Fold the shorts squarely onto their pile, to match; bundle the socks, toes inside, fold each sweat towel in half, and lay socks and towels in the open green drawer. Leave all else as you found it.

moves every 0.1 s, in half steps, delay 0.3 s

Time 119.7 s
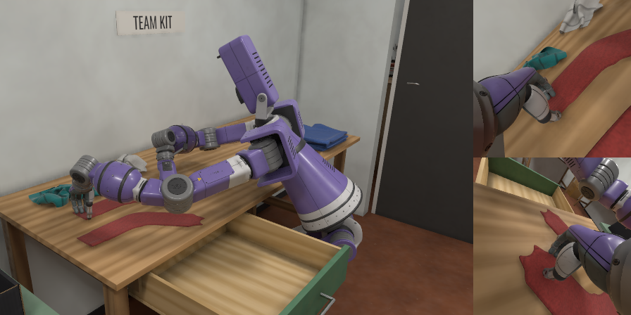C521 R447670598500600500525500403035t515521624i521572625m504572625r488572621e475640681 L379670567500600501556500417035t515479624i521429625m504428625r487428621e461635532

Rm500501500 Lm500499501
L500510498498500499500
Li500498500m500498501
Rt500501500
Li500497500
Rm500501501
hold
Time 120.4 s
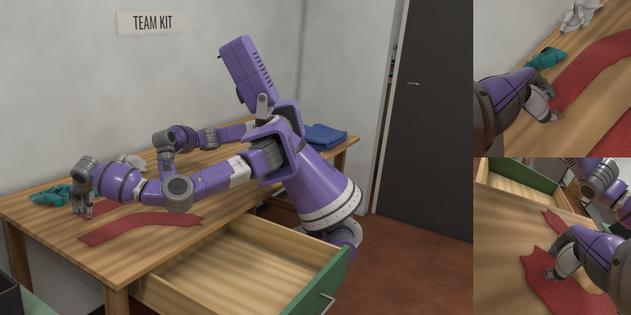C521 R447670598500600500525500403035t515521624i521572625m504572625r488572621e475640681 L379670567499600501556501417035t515479624i521429625m504429625r487428621e461635532

R498506500t500502500i500498500m500498500r500498500 Lt500497500i500501501m500502501r500502500
Rt500504500i500495500m500495500r500496500 Lt500495500i500503500m500504500r500505500
Rr500496500 Li500504500m500505500
Rt500504500i500495500m500495500r500496500 L501510498t500496500i500505500m500505500r500505500
Rt500504500i500495500m500495500r500496500 Lt500496500m500505500r500505500
Rt500505500i500495500m500495500r500496500 Lt500496500i500504500m500504500r500505500
Ri500495500m500495500r500496500 Lt500496500i500505500m500505500r500505500
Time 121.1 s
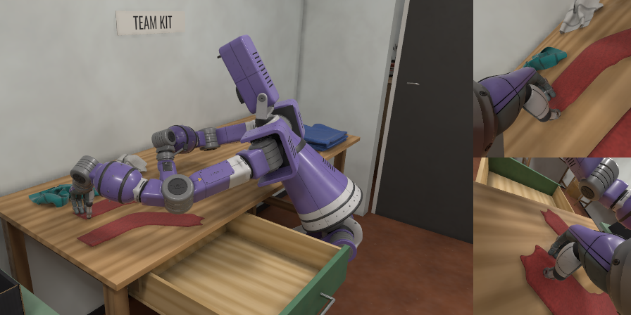C521 R447670598500600500525500403029t515523624i521567625m504567625r488568621e475640681 L379670567499600501556501417026t515474624i521432625m504433625r487433621e461635532

Rt500505500i500495500m500495500r500496500 Lt500496500i500505500m500504500r500505500
Rt500506500i500495500m500495500r500496500 Lt500496500i500505500m500504500r500505500
R500506498i500495500m500495500r500496500 Lt500496500i500505500m500504500r500505500
Rt500507500i500495500m500495500r500496500 Lt500496500i500505500m500504500r500505500
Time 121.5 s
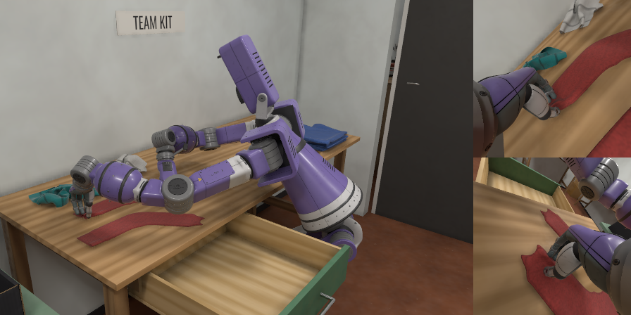C521 R447670598500600500525500403019t515526625i521560625m504560625r488562621e475640681 L379670567499600501556501417015t515468624i521438625m504439625r487440622e461635532

Rt501507500i500494500m500495500r499496500 Lt500496500i500505500m500504500r500505500
Rt501507500i500494500m500495500r500496500 Lt500495500i500505500m500504500r500505500
Rt501508499i500494499m500495500r500496500 Lt500495500i500505500m500504500r500505500
Rt501508499i500494498m500495500r500495500 Lt500495500i500505500m500504500r500505500
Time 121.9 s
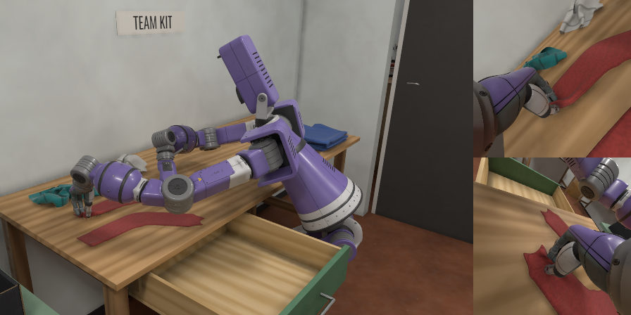C521 R447670598500600500525500403007t514531625i521554626m504553625r487557621e475640681 L379670567499600501556501417005t515464624i521444625m504444625r487446622e461635532

Rt501508500m500495500r500495500 Lt500494499i500506499m500505500r500505500
R500506500t502510497i499495498m500498498r500493500 Lt500492499i500501499m500505500r500503500
Rt503523491i498487495m501493496 Lt500496499m500506500
Rt505535484i497480491m501489494 Lt500489497i500507498m500503499
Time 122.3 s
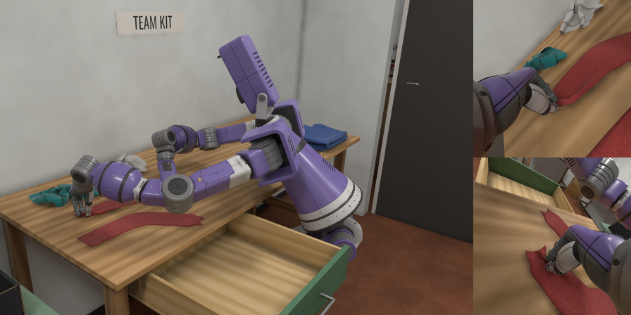C521 R447670598500600500525500403000t514534625i521550625m504550626r488552622e475640681 L379670567499600501556501417001t515462625i521446626m504447626r487452622e461635532

Rt505537482i498479489m501488494 Lt502477491i499515495m500506496
Ri498480490 L501510498t504465483i498521491m501509494
Lt504462481i498522490m501510494
Rt505536482
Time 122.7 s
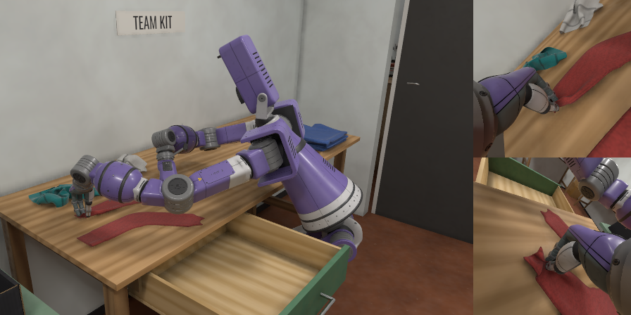C521 R447670598500600500525500403000t514536625i521548625m503547625r488547622e475640681 L379670567499600500556501417000t515462626i521447626m504449626r487453622e461635532

L500510498
hold
hold
R500508498 Lm501510495
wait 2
R500506500 Lt505462481i499523490
hold
Li499523489
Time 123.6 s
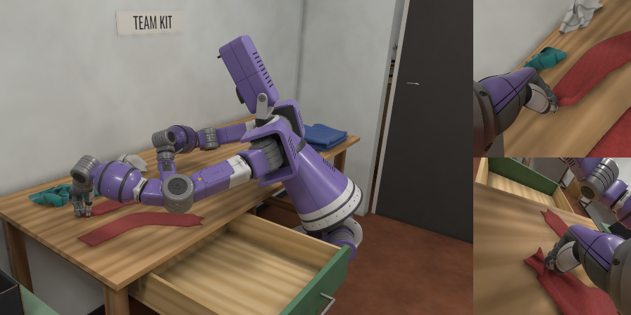C521 R447670598500600500525500403000t514537625i521548625m504547625r488547621e475640681 L379670567500600500556500417000t515462626i520447626m503449625r487453622e461635532

Lt505461480m502511494
hold
hold
R500508500
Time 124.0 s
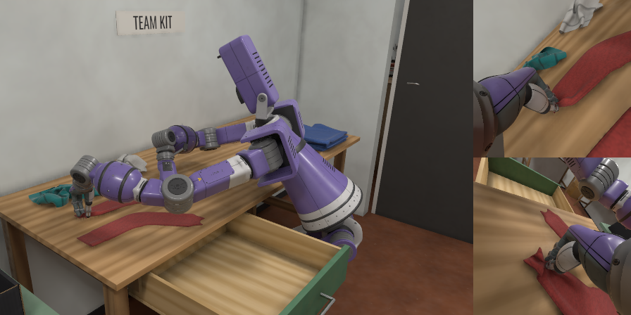C521 R447670598500600500525500403000t514537625i521548625m504547625r488547621e475640681 L379670567500600500556500417000t515462626i520448626m504449625r487453622e461635532

hold
hold
R500506500
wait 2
R500496500 L501498498
R500482500 L501484498
R500464498 L501464498
R500450498 L502450500
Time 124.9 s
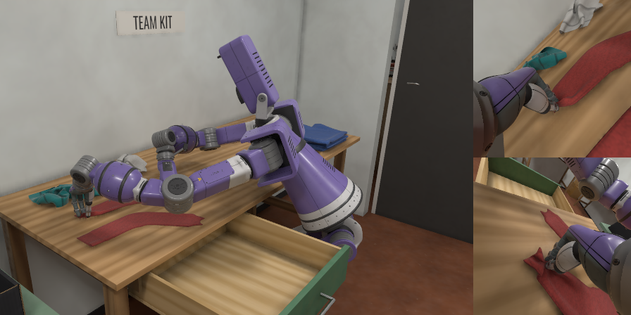C521 R447670598500600500525500403000t515537625i522548625m504547625r488547621e475640681 L379670567500600500556500417000t515462626i520448626m505449625r487453622e461635532

R500442498 L502442500
R498442499 L501444498
R499444496 L501444498
R501444494 L503444495
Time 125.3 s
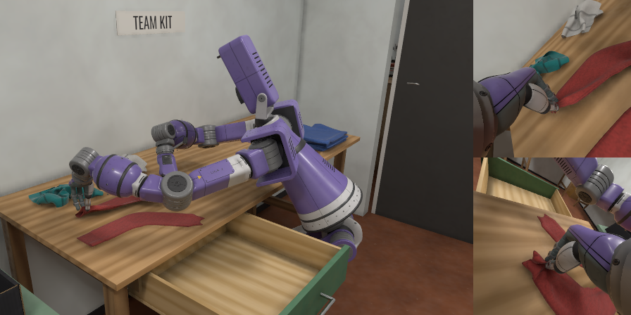C521 R447661598500600500525500403000t515537625i522548625m504547625r488547621e473635680 L380661566500600500556500417000t515462626i520448626m505449625r487453622e460631532

R500446492 L503446493
R502446491 L502446491
R502448489e493460487 L502446489
R501448487 L504448489
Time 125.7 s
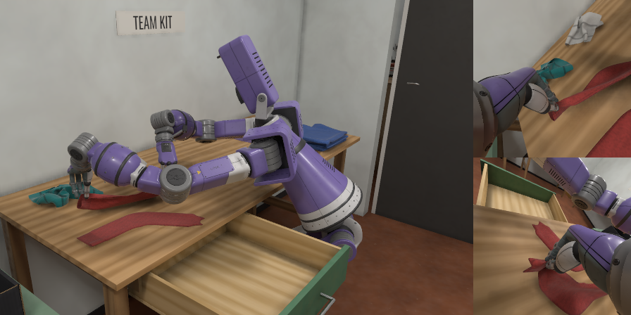C521 R447649597500600500525500403000t514538625i522548625m504547625r488547621e472628677 L380649565500600500556500417000t515462626i520448626m505449625r487453622e459626533

R502456489 L504456491
R502470491 L502470491
R501484496 L499484496
hold
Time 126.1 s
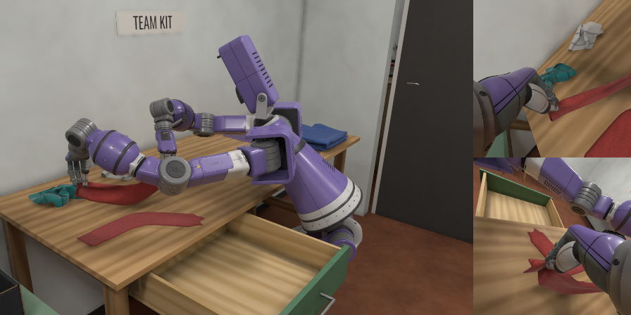C521 R447638594500600500525500403000t514538624i522548625m504547625r488547621e470621674 L381638563500600500556500417000t515462626i520448626m505449625r487453622e458620534

hold
hold
hold
hold
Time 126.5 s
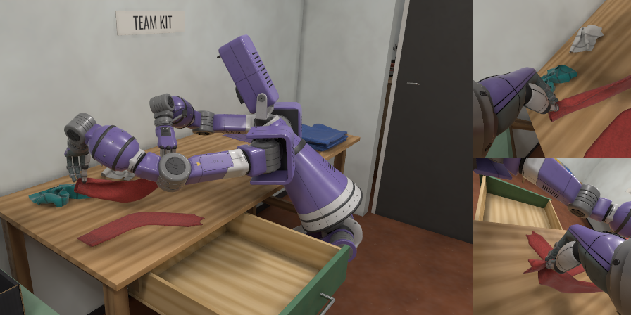C521 R447636594500600500525500403000t514538624i522548625m504547625r488547621e470620674 L381637563500600500556500417000t515462626i520448626m505449625r487453622e458618534

hold
hold
R504502491 L506502490
R510504479 L510504479
R517508465e499492486 L515508466
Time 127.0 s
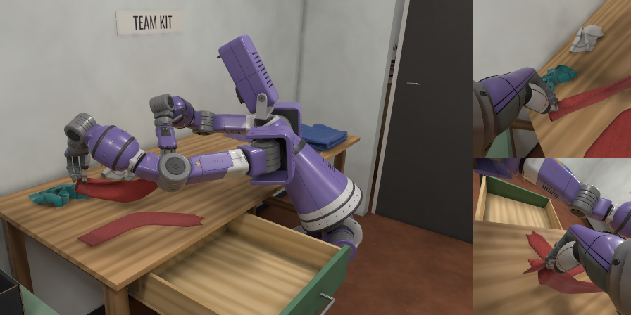C521 R447636594500600500525500403000t514538624i522548625m504547625r488547621e470620674 L381637563500600500556500417000t515462626i520448626m505449625r487453622e458618534

R521514458e499484488 L519512459
R522518454e499480488 L522518454
R520524454e498480484 L523522456
R517528459e499484486 L520528461
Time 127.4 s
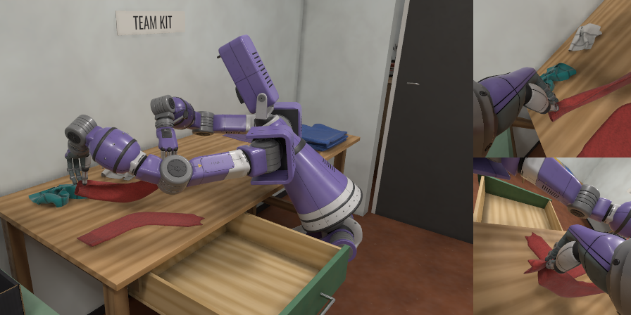C521 R449638589500600500525500403000t514538624i522548625m504547625r488547621e470618671 L383638558500600500556500417000t515462626i520448626m505449625r487453622e460620529

R518534463e499488488 L516532463
R517538467e500492490 L515540466
R514540470e499492488 L515542468
R514542470e501490487 L516542470e525516474
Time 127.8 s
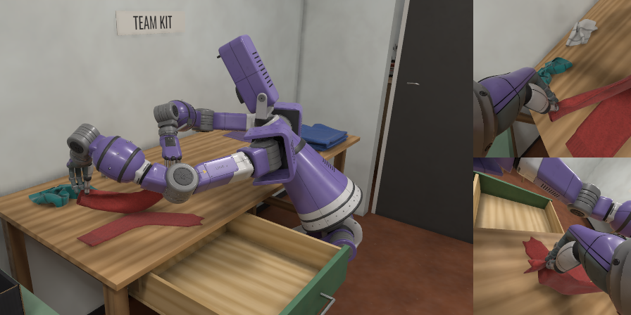C521 R454644579500600500525500403000t514538624i522548625m504547625r488547621e470615668 L388644548500600500556500417000t515462626i520448626m505449625r487453622e465624522

R514542470e500492484 L514542470e525512476
R516540470e500502482 L514542470e524510478
R516542470 L515544468
R515542468 L515542466
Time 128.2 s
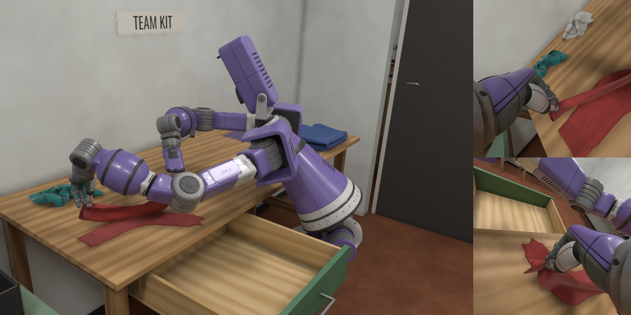C521 R457652573500600500525500403000t514538624i522548625m504547625r488547621e470613665 L390651542500600500556500417000t515462626i520448626m505449625r487453622e471628517

R515540468 L513538468
R515540468 L513540468
R514540470 L514538470
R513532475 L512534473
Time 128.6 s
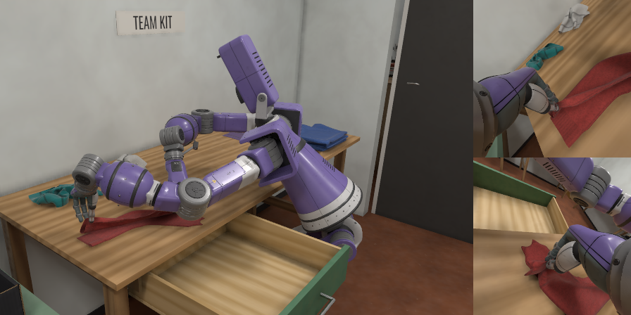C521 R460661566500600500525500403000t514538624i522548625m504547625r488547621e470616659 L394661535500600500556500417000t515462626i520448626m505449625r487453622e475631513

R510522483 L508522482
R504512493 L504512491
R501504498
hold
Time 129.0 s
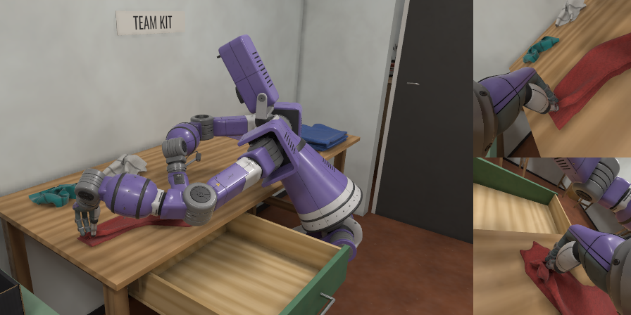C521 R463668561500600500525500403000t514538624i522548625m504547625r488547621e470620655 L396668530500600500556500417000t515462626i520448626m505449625r487453622e479632510

R500500500
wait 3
Rt505534483 Lt504462481i498522490m500510495
Rt503522490i498491496m501499498r499507501 Lt503474488i500512495m499503497r499493501
Rt501499498i499510500m500510499r499516501 Lt500499497i500492500m498489500r499484501
Rt500482500i500521501m500523502r499527502 Lt499517499i499481499m498480500r499477500
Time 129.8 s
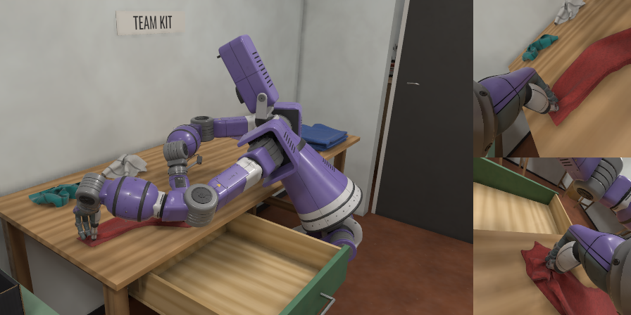C521 R463669560500600500525500403000t514538624i522548625m504547625r488547621e470620655 L396669529500600500556500417000t515462626i521448626m506449625r487453622e479633510

Rt501478501i500524500m500526501r500518500 Lt499522500i499481500r501483500
Rm500518500r501508499 Li499484499m500486500r502492499
Rt500493500i500507499m500506499r501504498 Lt500507500i500493500m500494500r501494499
Rt500499500
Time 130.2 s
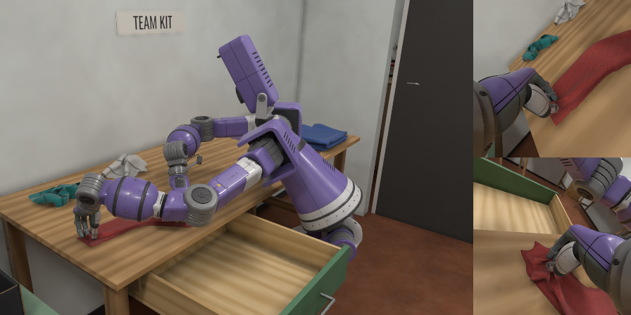C521 R463669560500600500525500403026t515526624i521567626m504568626r486571623e470620655 L396669529500600500556500417026t515474625i521432626m504432625r486432622e479633510

hold
Rr500501500 Li500501500
hold
hold
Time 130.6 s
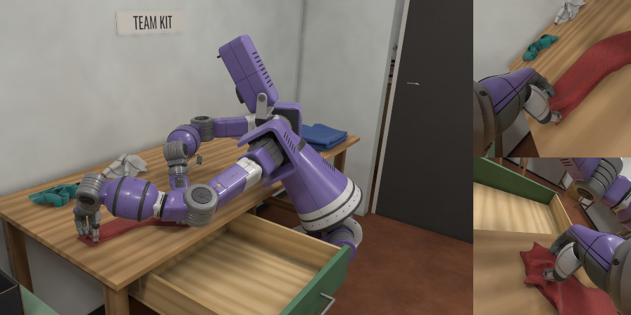C521 R463669560500600500525500403040t515519624i521574625m504574625r487575621e470620655 L396669529500600500556500417040t515481624i521426626m504426625r487426621e479633510

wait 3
Re501522496
Re505550495
Re508566492
Re513568487
Re516564482
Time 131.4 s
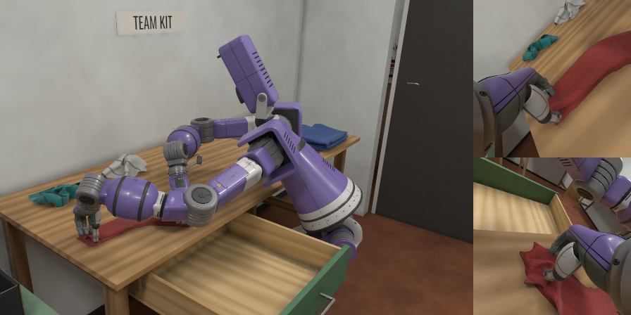C521 R463669560500600500525500403040t515519624i521574625m504574625r487575621e471625654 L396669529500600500556500417040t515481624i521426626m504426625r487426621e479633510

R501498498e521562477
R502492500500502500500e516544482 L500494500
R500482502500504502500e506516490 L498484500
R500470502500508502500e498496499 L498470500
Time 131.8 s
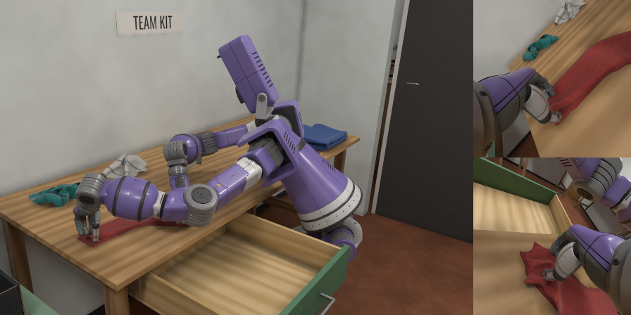C521 R463668560500600500525500403040t515519624i521574625m504574625r487575621e474639651 L396669529500600500556500417040t515481624i521426626m504426625r487426621e479633510

R502462501500512500500 L498462499
R502470501500522500500 L498466499500498500500
R501486504500530500500 L498476499500496500500
R500496502500536500500 L498484500500496500500
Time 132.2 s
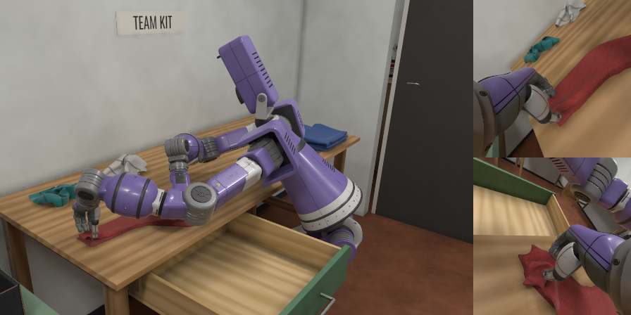C521 R464662561500600500518500402040t515519624i521574625m504574625r487575621e474640650 L396662529500600500557500418040t515481624i521426626m504426625r487426621e478631511

R500500502500536500500 L498486499500496500500
R500502502500536500500 L498488499500496500500
R500500502500536500500 L498490499500496500500
R502500501500536500500 L498490500500496500500
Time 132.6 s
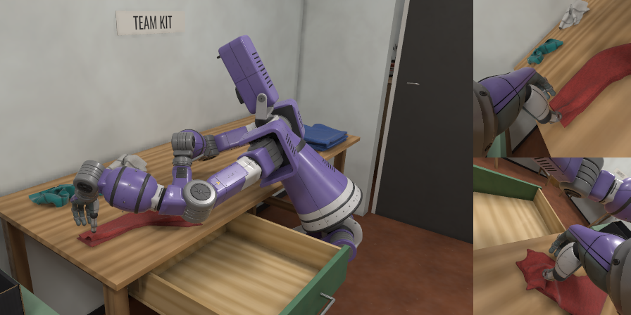C521 R464661561500600500495500400040t515519624i521574625m504574625r487575621e474640653 L395659529500600500559500419040t515481624i521426626m504426625r487426621e477630511

R502500501500538502500 L500490500500496500500
R500500500500536500500 L500492500500496500500
R500500500500536500500 L498492499500496500500
R500500500500536500500 L498494499500496500500
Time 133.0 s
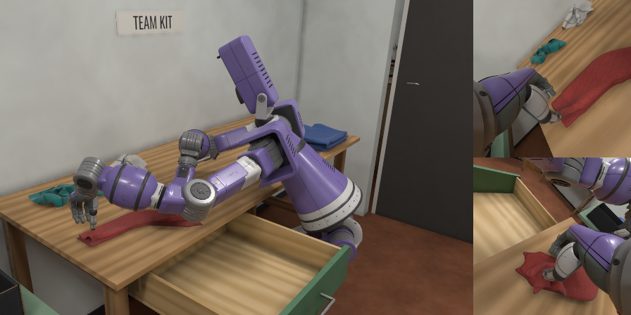C521 R464661562500600500469500405040t515519624i521574625m504574625r487575621e474641654 L395657529500600500561500421040t515481624i521426626m504426625r487426621e477629511

R502500501500538500500 L500494498500496500500
R502502501500536500500 L500494498500496500500
R500502502500536502500 L500494500500496500500
R500500500500536502500 L498496500500496500500
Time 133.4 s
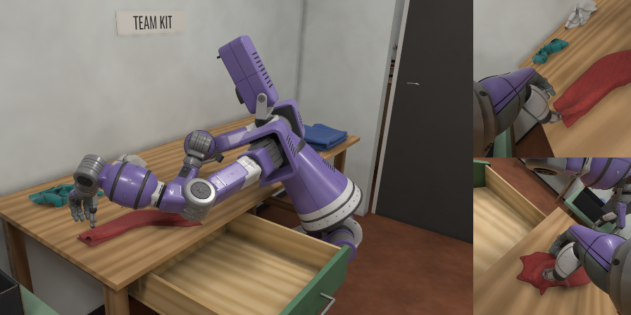C521 R464661562500600500445500416040t515519624i521574625m504574625r487575621e474641652 L395655528500600500563500423040t515481624i521426626m504426625r487426621e477628511

R500500500500536500500 L500496500500496500500
R500502500500536500500e503492479 L500496500500496500500
R500502500500538500500 L500498500500496500500
R500502500500538500500 L498498500500496500500
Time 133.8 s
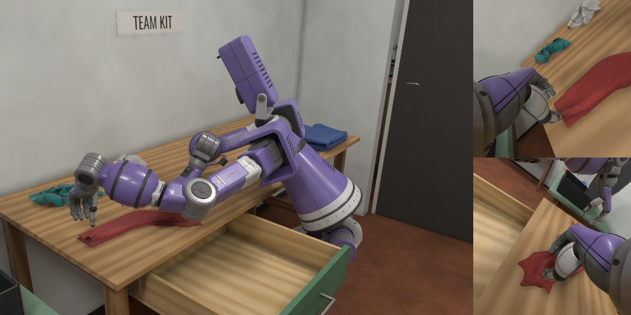C521 R464661562500600500425500434040t515519624i521574625m504574625r487575621e475641648 L395654528500600500566500425040t515481624i521426626m504426625r487426621e477628510

R500504500500536500500 L500498500500496500500
R500502500500536500500e501482477 L500498500500496500500
R502502500500534500500e489444486 L500500500500494500500
R500502500502526501500e483426496
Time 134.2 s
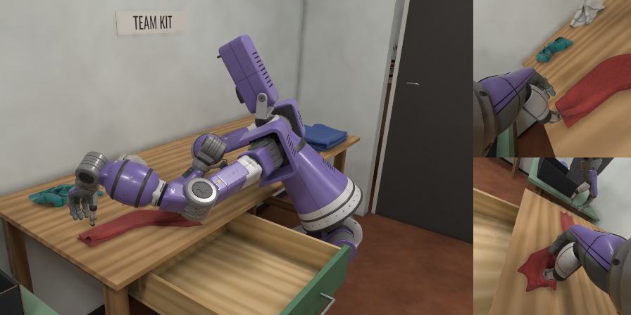C521 R464662562500600500410500456040t515519624i521574625m504574625r487575621e476640643 L395654528500600500568500427040t515481624i521426626m504426625r487426621e478628510

R500500502500516500500e486434501
hold
R498500500500502500500 L500498498
hold
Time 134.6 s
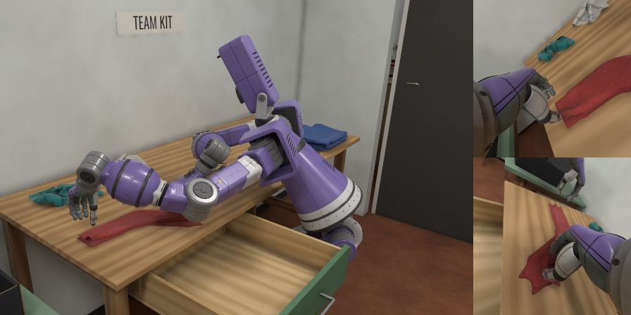C521 R464662562500600500403500474040t515519624i521574625m504574625r487575621e474628641 L395654528500600500570500428040t515481624i521426626m504426625r487426621e479628510

R500500500
hold
R503512503
R503524505
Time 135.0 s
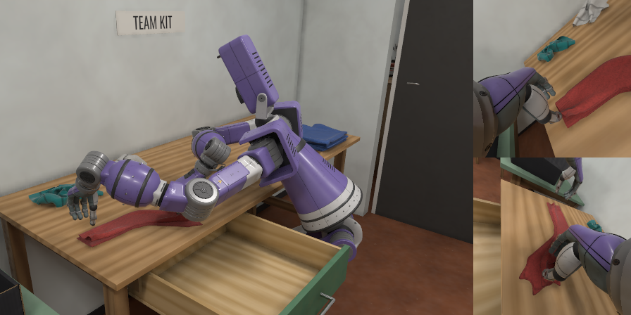C521 R464662562500600500403500475040t515519624i521574625m504574625r487575621e474627641 L394654528500600500570500428040t515481624i521426626m504426625r487426621e478628510

R503532505500502498500
R503530505
R503524503
R500512502
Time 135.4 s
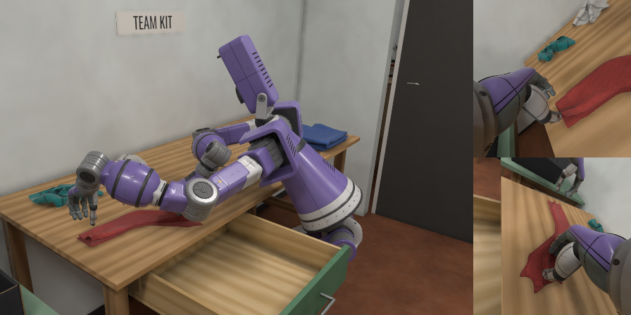C521 R464666563500600500403500476040t515519624i521574625m504574625r487575621e474630642 L394654528500600500570500428040t515481624i521426626m504426625r487426621e478628510

R500508502
R500508500
R500508500
hold
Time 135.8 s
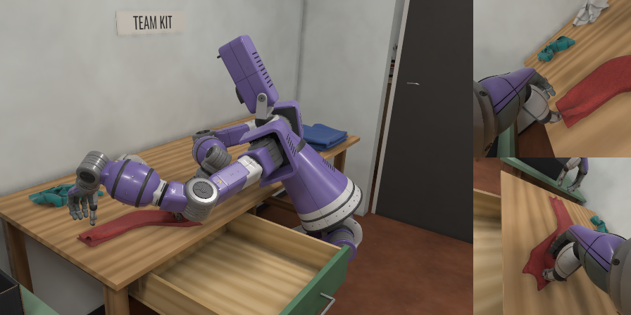C521 R465670563500600500403500476040t515519624i521574625m504574625r487575621e474632643 L394654528500600500570500428040t515481624i521426626m504426625r487426621e478628510

Ri500500501m500501501
hold
Rt500501500
Rm500502501
Ri500501500
hold
Rm500502502
hold
Rt500503500i500497500m500499501r500498500
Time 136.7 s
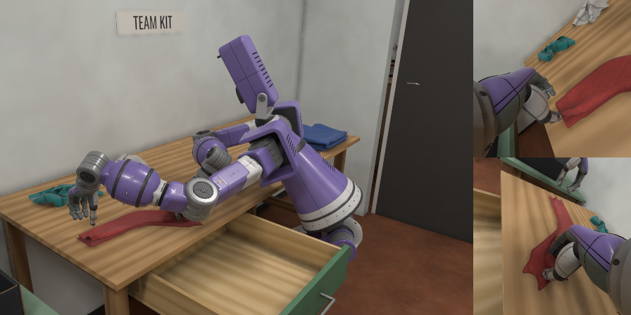C521 R465670563500600500403500476038t515520624i521573626m504573625r487574621e474632643 L395654528500600500570500428040t515481624i521426626m504426625r487426621e478628510

R498508500t500505500i500494500m500495500r500495500
R496508499t500505500
R494506499t500505500i500494500m500495500r500495500
R496506499t500505500i500494500m500495500r500495500
R494506499t500505500i500494500r500495500
R494506499t500505500i500493500m500496501r500495500
R494508499t500505500i500493500m500496501r500495500
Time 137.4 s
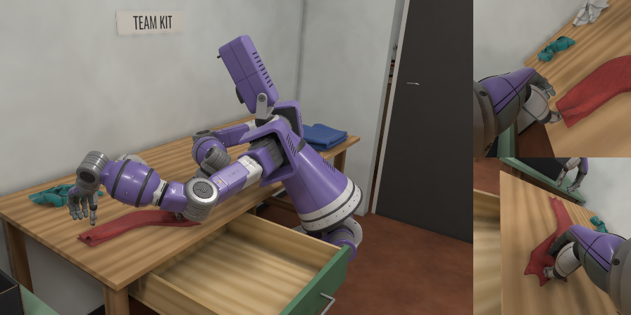C521 R464670563500600500403500476026t515526625i521567626m504567625r487568621e474632643 L395654528500600500570500428040t515481624i521426626m504426625r487426621e478628510

R496508499t500505500i500493500m500496501r500495500
R496506499t500505499i500492499m500496500r500495500
R496506499t500506499i500492499m500495500r500495500
R494508499i500492499m500495500r500495500
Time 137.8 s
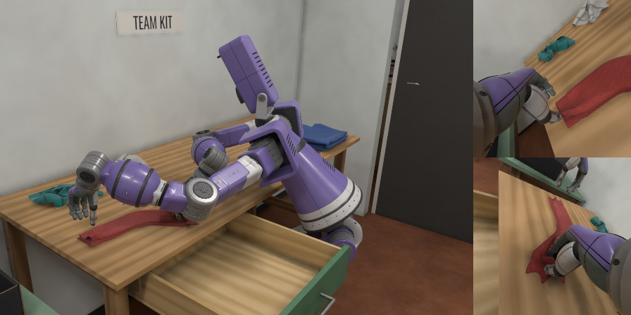C521 R462670563500600500403500476015t515531625i521560626m504561625r487562621e474631643 L395654528500600500570500428040t515481624i521426626m504426625r487426621e479628510

R494506499t500504500i500493499m500496500r500495500
R495506497t500505500i500493499m500496500r500495500
R495506497t500506500i500494499m500496501r500495500
R496506499500500500500t500502499m500496500r500495500
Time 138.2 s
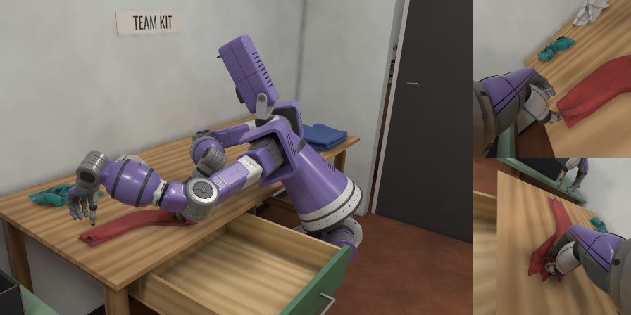C521 R461670562500600500403500476006t515534624i521554626m504556625r487556622e474631643 L395654528500600500570500428040t515481624i521426626m504426625r487426621e478628510

Rm500495501r500495500
Rm500495500r500496500
Rm500495500
Rt502518495i498492497m500498498
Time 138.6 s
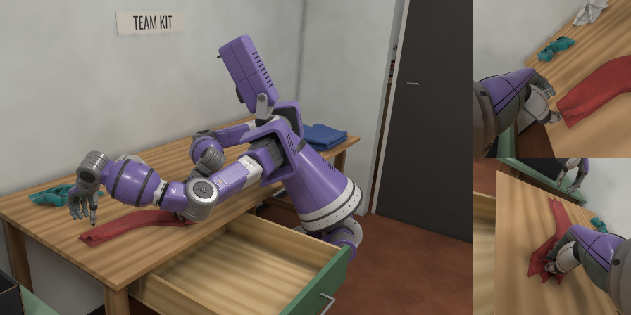C521 R460670562500600500403500476004t514531626i522549625m504552625r487550622e474631643 L395654528500600500570500428040t515481624i521426626m504426625r487426621e479628510

Rt503530489i498486493m501495496
Rt505540482i497480489m501492494
Rm501492495
R500506500
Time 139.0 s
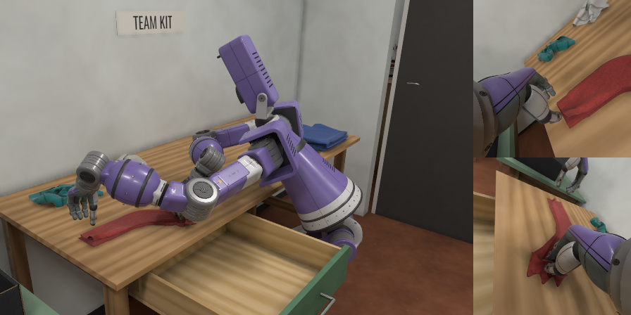C521 R460670562500600500403500476002t514532625i519548625m504549624r487547622e474631643 L395654528500600500570500428040t515481624i521426626m504426625r487426621e479628510

hold
R500500500
R498496499
R494492499498498499500e496486507
R486482501496498499500i497479489e492472510
R480470503496498499500e490458517
